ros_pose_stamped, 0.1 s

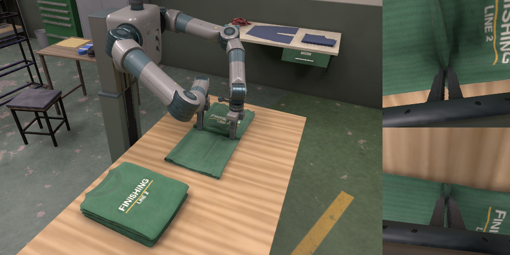R 415 -105 17, 0 0 -100, 15 99 0, 8. L 596 -136 17, 0 0 -100, 16 99 0, 8. Base. Camera 720 -1303 872, -23 79 -57, 96 29 1
right_pose: {position: {x: 0.4153, y: -0.1054, z: 0.0169}, orientation: {x: 0.077, y: 0.997, z: -0.002, w: 0.000}}
right_gripper: {position: 0.0082}
left_pose: {position: {x: 0.5964, y: -0.1356, z: 0.0167}, orientation: {x: -0.081, y: -0.997, z: 0.002, w: 0.000}}
left_gripper: {position: 0.0080}
base: {forward: 0.0000, left: 0.0000, turn_left: 0.000}

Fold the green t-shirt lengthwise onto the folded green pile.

right_pose: {position: {x: 0.4156, y: -0.1022, z: 0.0215}, orientation: {x: 0.078, y: 0.997, z: -0.001, w: -0.001}}
right_gripper: {position: 0.0050}
left_pose: {position: {x: 0.5979, y: -0.1312, z: 0.0220}, orientation: {x: -0.081, y: -0.997, z: 0.000, w: 0.001}}
left_gripper: {position: 0.0045}
